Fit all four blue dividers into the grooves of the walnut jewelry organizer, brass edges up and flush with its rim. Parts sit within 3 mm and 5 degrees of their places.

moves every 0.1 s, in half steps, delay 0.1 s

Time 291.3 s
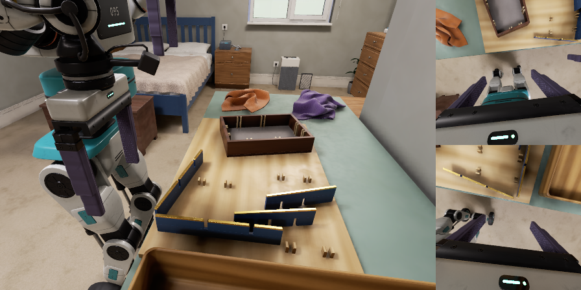C530 R452568341500600500490500401128e382494314 L463527430500600500490500401128e476471504

hold
B498500505
B493500519
B486500537
R501498503 B481499552
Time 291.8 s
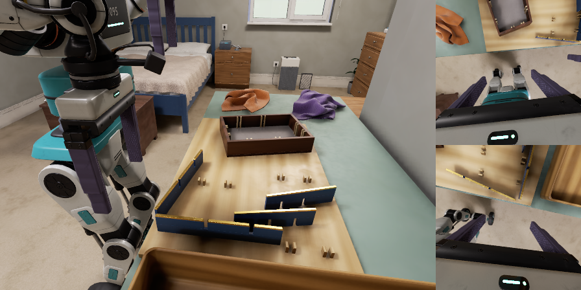C530 R455568343500600500493500400128e384494314 L462527433500600500493500400128e473471506

L498498504 B478499560
B477499561
B479499555
B484499543
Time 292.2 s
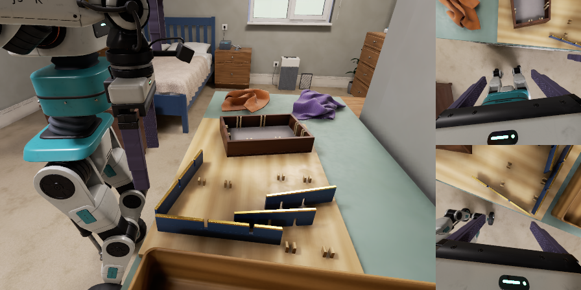C530 R463568357500600500511500401128e399495316 L454527447500600500511500401128e453471520

B490499527
R501502498 L504502497
hold
hold
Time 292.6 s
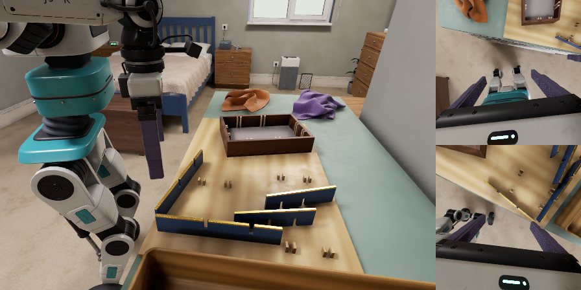C530 R466568362500600500518500402128e406495317 L450527451500600500518500402128e442471525

R500500500
hold
hold
hold
R523496503500484500460
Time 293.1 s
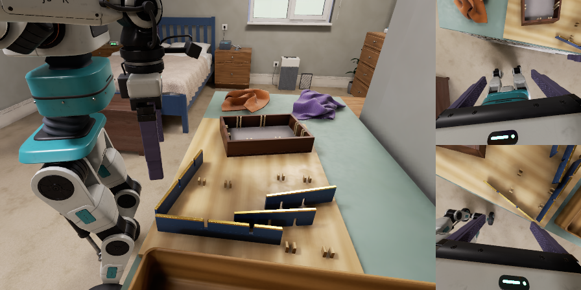C530 R466568362500600500518500402128e406494317 L450527451500600500518500402128e442471525

R547494504500468500460
R556498504500462500460
R549504504500456500500
R528504503500436500460
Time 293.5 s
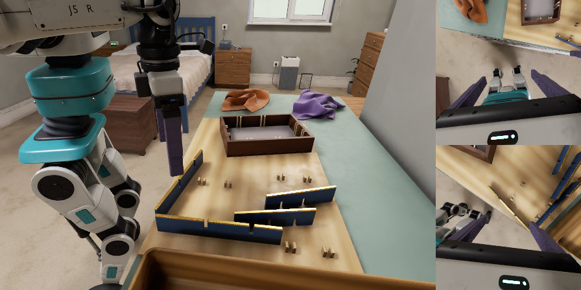C530 R474567362500600500536501407111e414505317 L451527451500600500518500402128e442471525

R509500500498414499460
R503498499499402497460
R500500500501406498478
R500500500500442500500
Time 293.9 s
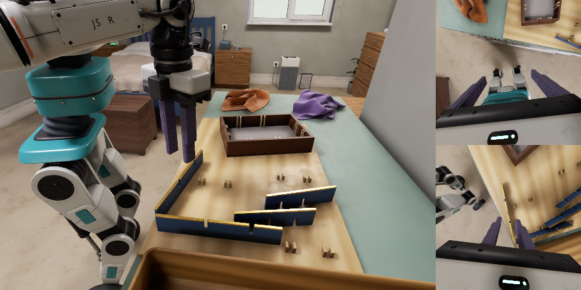C530 R478568363500600500583500444031e418511318 L450527451500600500518500402128e442471525

R500500500
hold
hold
R498522499
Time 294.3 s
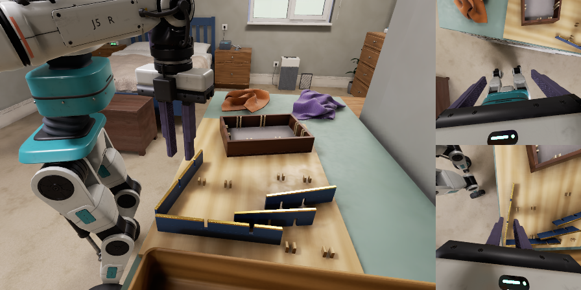C530 R478568363500600500594500467028e418511318 L450527451500600500518500402128e442471525

R497544501
R499558502
R502560501
R500552500
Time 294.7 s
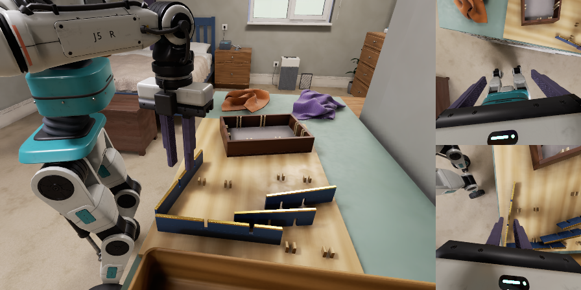C530 R477576363500600500594500466028e417511318 L450527451500600500518500402128e442471525

R500540500
R500522500
hold
hold
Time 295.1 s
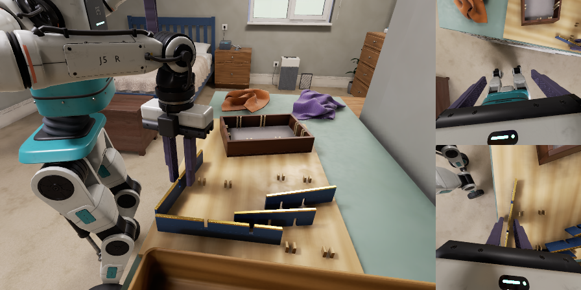C530 R477585363500600500594501466028e417512318 L450527451500600500518500402128e442471525

R500498500498498499472
hold
R500500500500500500500
hold
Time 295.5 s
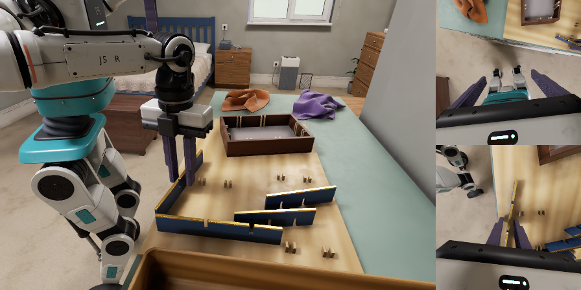C530 R477585363500600499594500467028e417512318 L450527451500600500518500402128e442471525

hold
R500500500
hold
hold
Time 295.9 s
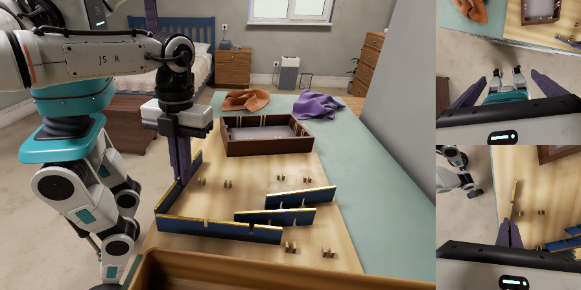C530 R477585363500600500594500467004e417512318 L450527451500600500518500402128e442471525

R500480500
R502456501
R502432501
R507422508500498500500
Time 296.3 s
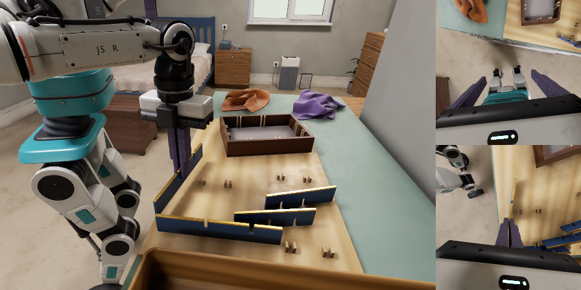C530 R478578363500600500594500467004e417511318 L450527451500600500518500402128e442471525

R532442530502484501500
R560472550501470503500e596590550
R575492564499462502500e606562562
R577496570498460499500e597522562
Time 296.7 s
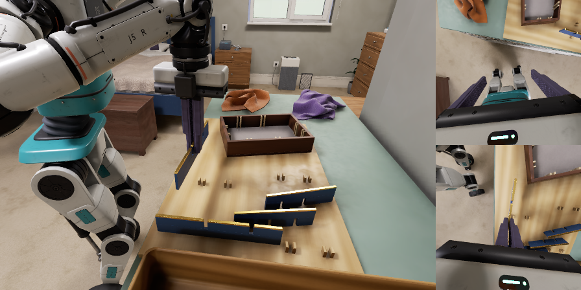C530 R486568370499600501598501481004e428522323 L450527451500600500518500402128e442471525

R575498569499460497500e583498557
R576498567501460498500e573482555
R579500566501462498500e568472556
R580502567502462496500e562474560
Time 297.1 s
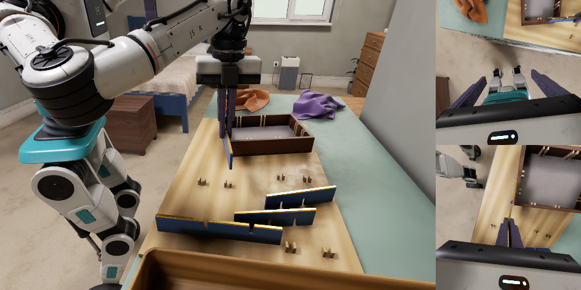C530 R503567385498600500599502512004e448523336 L450527451500600500518500402128e442471525

R579504566500462496500e559486570
R576506567499462497500e556494580
R576506567501460498500e552492584
R573506564502460496500
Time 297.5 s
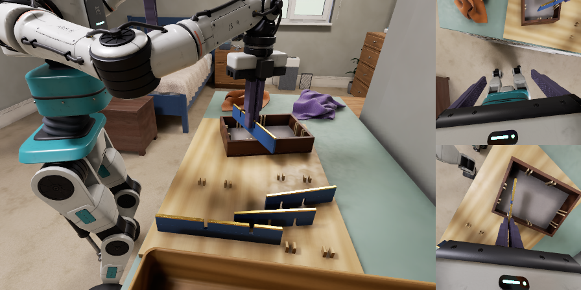C530 R518567397499600500593501536004e462519352 L450527451500600500518500402128e442471525

R556508548502462496500
R538506532499460497500
R521504515501446498500
R509502504501434498500
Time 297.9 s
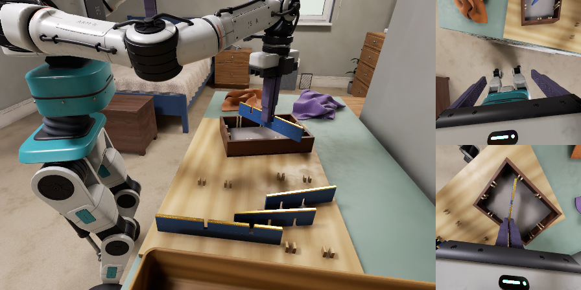C530 R531568408499600500575501566004e470517367 L450527451500600500518500402128e442471525

R502502501501428498500
R500500500501426498500
R500500500500428500500
R500502500500430500500
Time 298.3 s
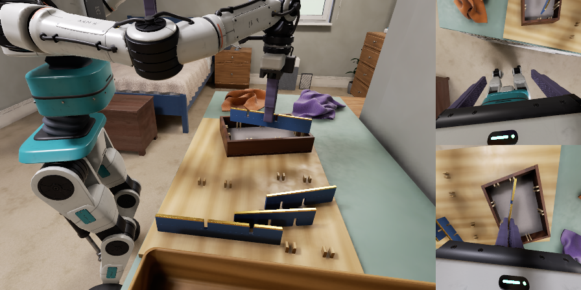C530 R531568408500600500529500596004e470516367 L450527451500600500518500402128e442471525

R500508500500442500500
R500514500500458500500
R500510500500476500500
R500504500
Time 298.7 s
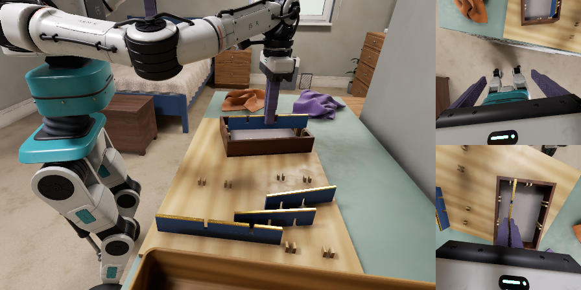C530 R531570408500600500491500600004e470517367 L450527451500600500518500402128e442471525

hold
hold
R498508499
R499514497
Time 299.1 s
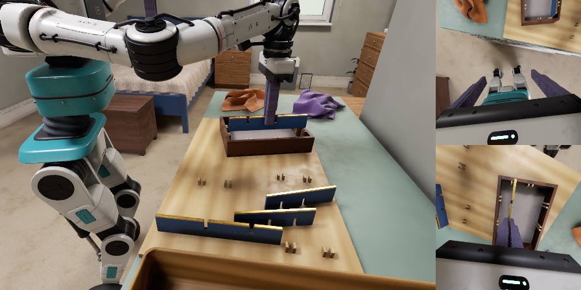C530 R531571408500600500489500599004e470517367 L450527451500600500518500402128e442471525

R501518498e501500498
R502518501
R500520500
R500524500
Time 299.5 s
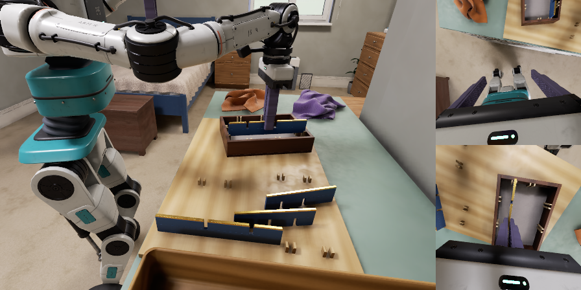C530 R531575408500600500490500599004e470518367 L450527451500600500518500402128e442471525

R500526500
R500528500
R500526500
R500522500
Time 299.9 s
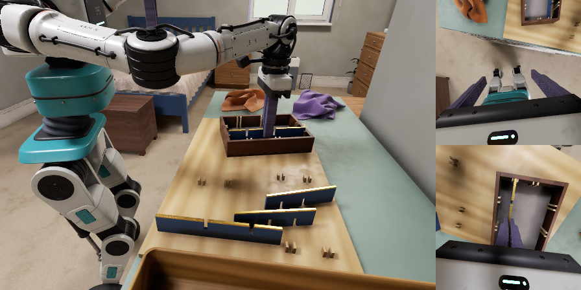C530 R531580408500600500490500599004e469520367 L450527451500600500518500402128e442471525

R500512500
R500504500
hold
hold
R500502500500500500524
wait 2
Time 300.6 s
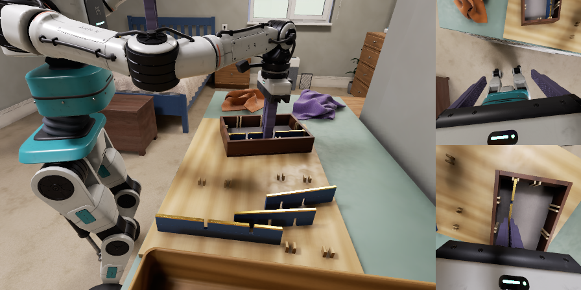C530 R531583408500600500490500599004e469522367 L450527451500600500518500402128e442471525

hold
hold
hold
R500488500
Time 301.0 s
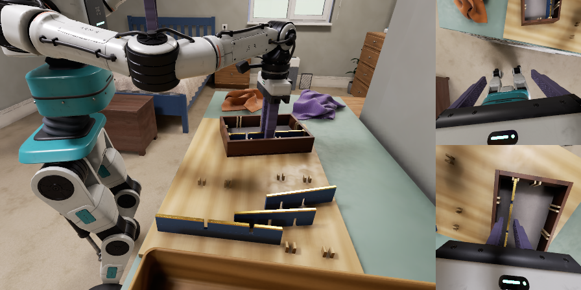C530 R531583408500600500490500599028e469522367 L450527451500600500518500402128e442471525

R500468500
R496450491
R490440475500502500500
R479450452500504500500
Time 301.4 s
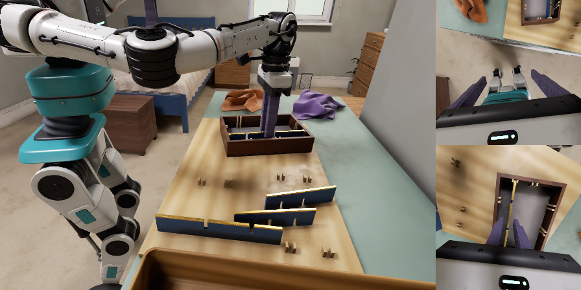C530 R531577407500600500490500599028e469519366 L451527451500600500518500402128e442471525

R468474426502506501500
R462492410501508503500
R460498406499508502500
R459500408499508502500
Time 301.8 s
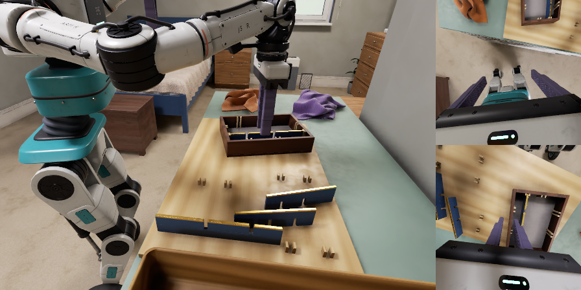C530 R525570393500600500494500600028e463518352 L450527451500600500518500402128e442471525

R461498409500510500500e447490431
R461498409499508502500
R459500408499508502500
R459502408501508503500
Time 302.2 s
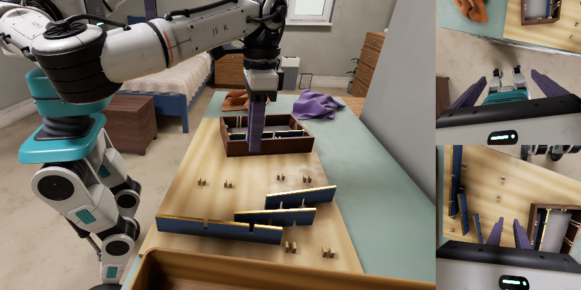C530 R517569375501600500500500600028e451516337 L450527451500600500518500402128e442471525

R462502407502508501500
R462506407500508500500
R461508409499508502500
R460510411499508502500
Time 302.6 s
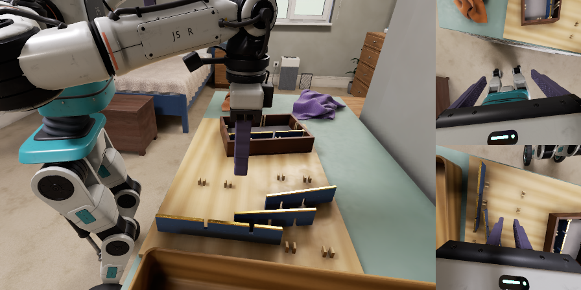C530 R506570352500600500507500600028e437515326 L450527451500600500518500402128e442471525

R462512410500508500500
R467510423500508500500
R475506443
R486504466
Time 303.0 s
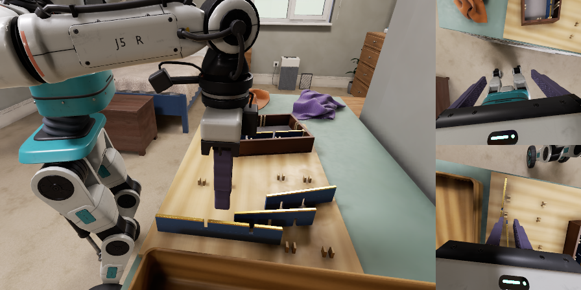C530 R498572334500600501513499599028e424512320 L450527451500600500518500402128e442471525

R495502488498502499500
hold
R500500500
hold
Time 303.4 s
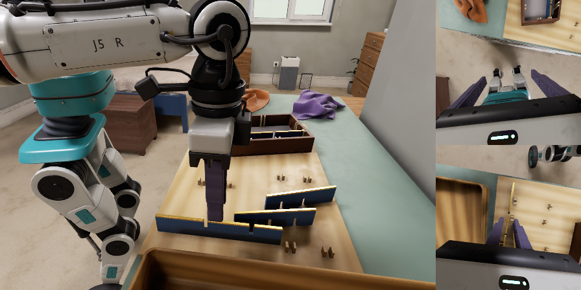C530 R496573330500600500514500599028e422511319 L450527451500600500518500402128e442471525

hold
R500516500
R502530501
R500540500
R500542500
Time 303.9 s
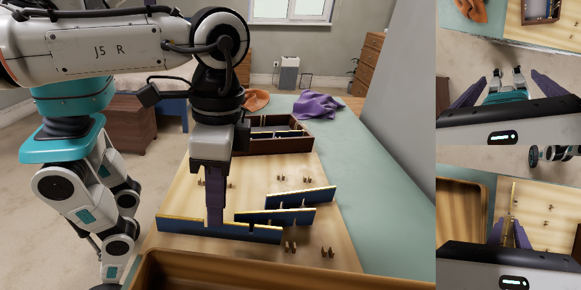C530 R496576330500600500514500599028e422511319 L450527451500600500518500402128e442471525

R500536500
R500528500
R500516500
hold
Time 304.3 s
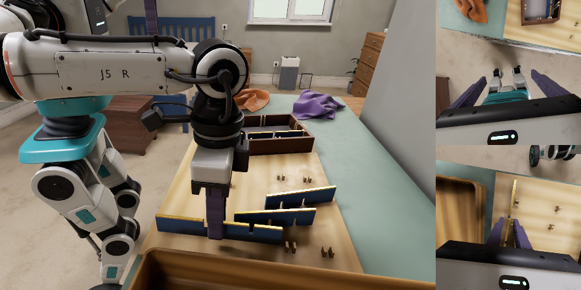C530 R496584330500600500514500599028e422512319 L450527451500600500518500402128e442471525

hold
R500500500502500501472
hold
hold
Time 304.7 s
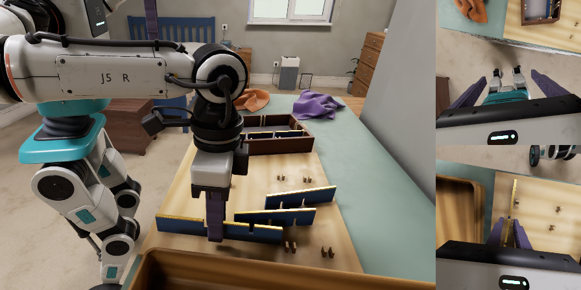C530 R496585330500600500514500599028e422512319 L450527451500600500518500402128e442471525

hold
hold
hold
hold
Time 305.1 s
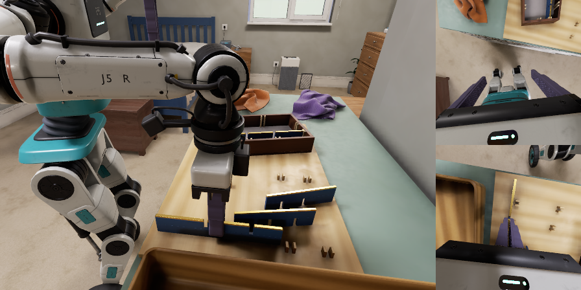C530 R496585330500600501514499599004e422512319 L450527451500600500518500402128e442471525

hold
R500476500
R502452501
R502430505
R504422515499502502500
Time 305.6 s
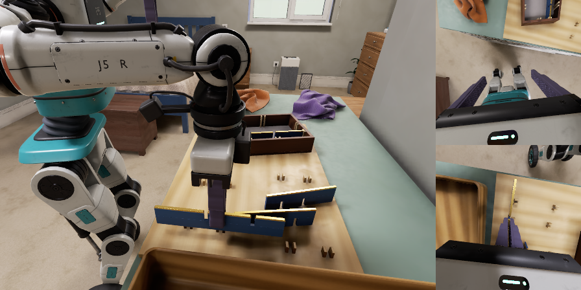C530 R496578330500600501514499599004e422512319 L450527451500600500518500402128e442471525

R515444546499516502500
R528476579499530502500e547508519
R535492596500538500500e556510526
R538496599500538500500e558514531
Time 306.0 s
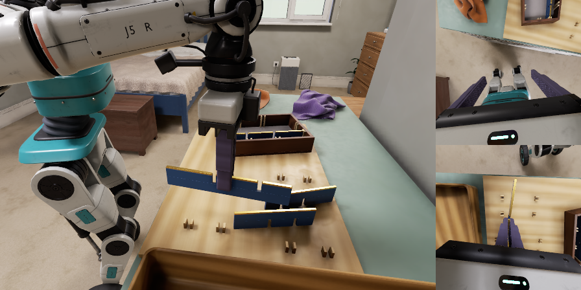C530 R501568342500600500529500596004e428512322 L450527451500600500518500402128e442471525

R534498598500538500500e562516538
R534498598500540500500e563514543
R536500598500540500500e563512547
R536500598501538498500e562510551
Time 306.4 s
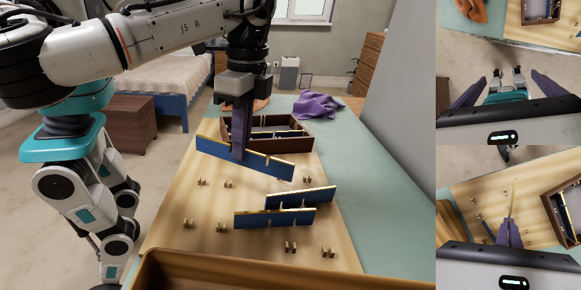C530 R509567363499600500556500583004e441515330 L450527451500600500518500402128e443471525

R536500598501538498500e561508557
R534500598501538498500e560508564
R534500598501538498500e556504566
R536502598501538498500
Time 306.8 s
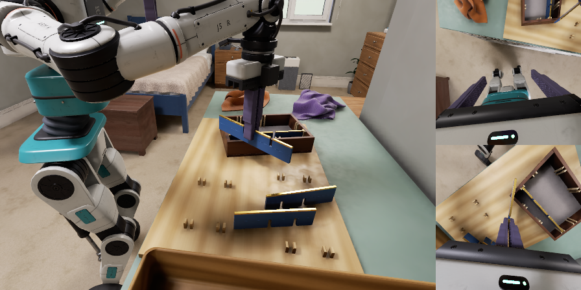C530 R517567385500600500577500563004e455517342 L450527451500600500518500402128e442471525

R536504598500538500500
R534504598500540500500
R535504596501540498500
R533504590501538498500
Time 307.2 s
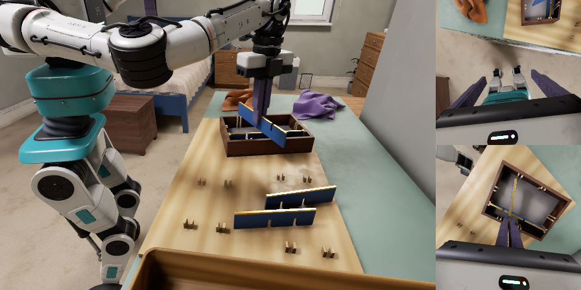C530 R525568406499600500593501538004e467518359 L450527451500600500518500402128e442471525

R525504571501538498500
R516502548501542498500
R508502524501560498500
R503500508500582500500e502502510
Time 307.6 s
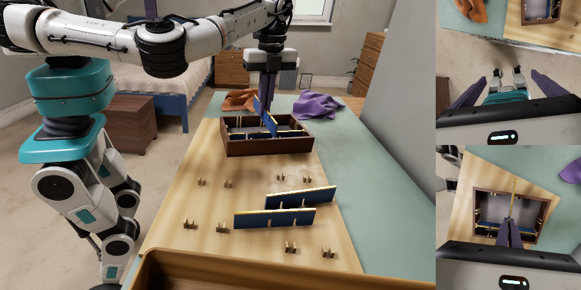C530 R530569419500600500599500512004e472517374 L451527451500600500518500402128e442471525

R500500500500592500500
R500500500500592500500
R500502500500592500500
R500500500499594502500e499498502
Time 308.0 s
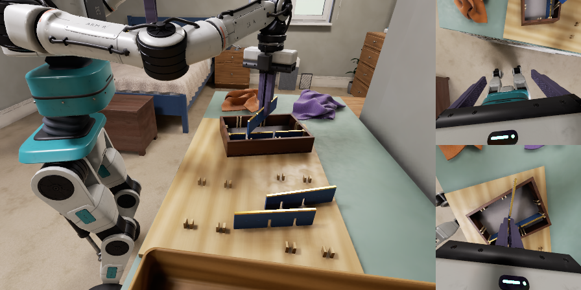C530 R530569420500600500581500442004e472519375 L450527451500600500518500402128e442471525

R500500500499594502500
R500500500500590500500
R500508500500570500500
R500514500500548500500
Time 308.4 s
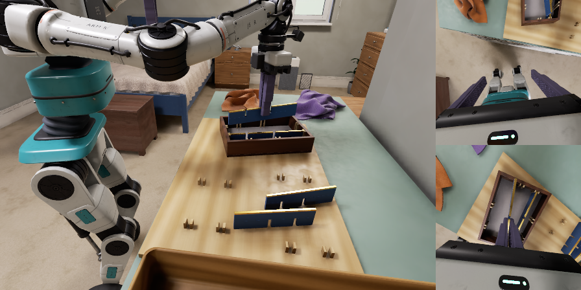C530 R530569420500600500526500404004e472519376 L450527451500600500518500402128e442471525

R500510500500524500500
hold
hold
R499508497500500500500
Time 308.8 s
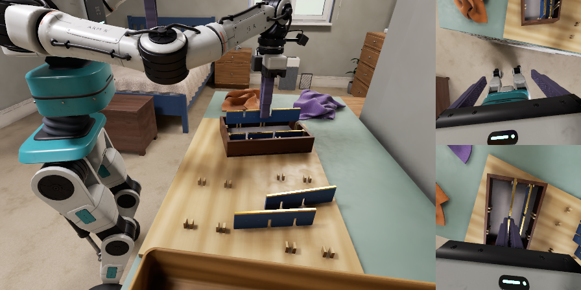C530 R530571420500600500511500401004e472521376 L450527451500600500518500402128e442471525

R499516497
R500518500
R500518500
R500520500
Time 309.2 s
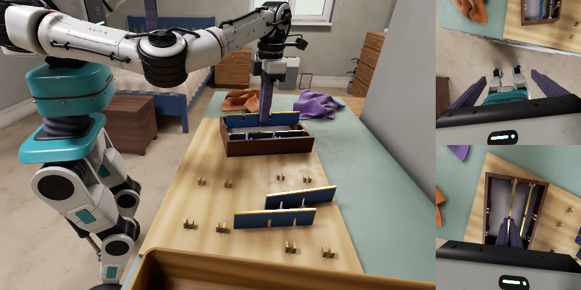C530 R530574420500600500511500401004e472522376 L450527451500600500518500402128e442471525

R500524500
R500526500
R500526500
R500524500
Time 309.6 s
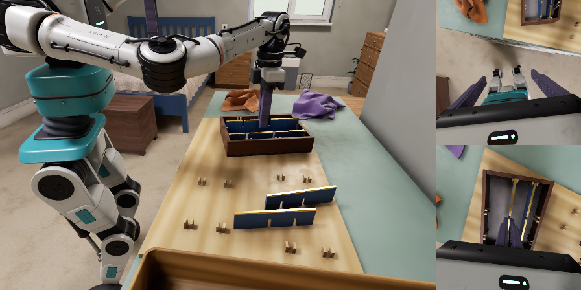C530 R530579420500600500511500401004e471525376 L450527451500600500518500402128e442471525

R500522500
R500514500
hold
hold
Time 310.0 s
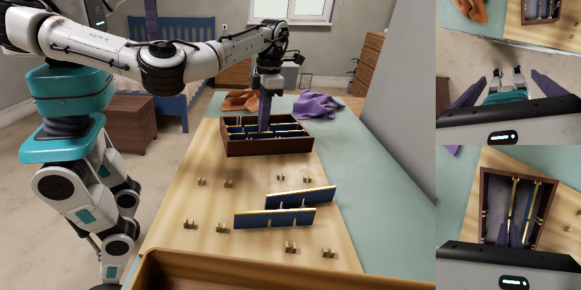C530 R530583420500600500511500401004e471527376 L450527451500600500518500402128e442471525

R500502500500500500524
hold
hold
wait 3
R500486500
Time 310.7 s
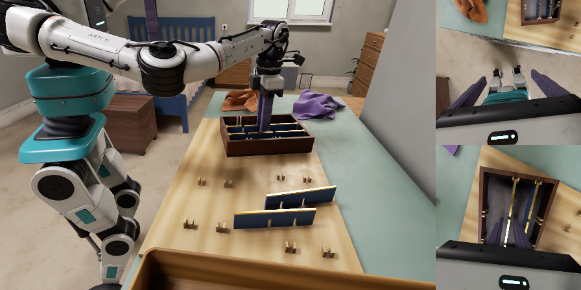C530 R530583420500600500511500401028e471527376 L450527451500600500518500402128e442471525

R500462500
R500444487
R499440462500502500500
R500454433
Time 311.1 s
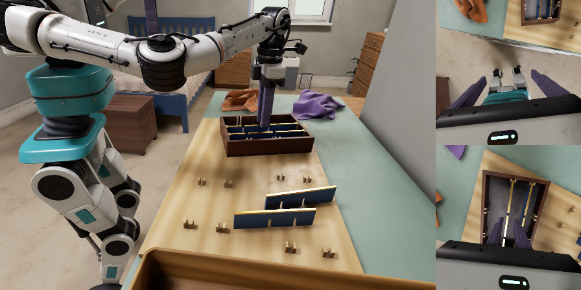C530 R530574418500600500511500401028e471524375 L450527451500600500518500402128e442471525

R496478409
R496494393e474494427
R496498388500502500500e471492428
R496498391
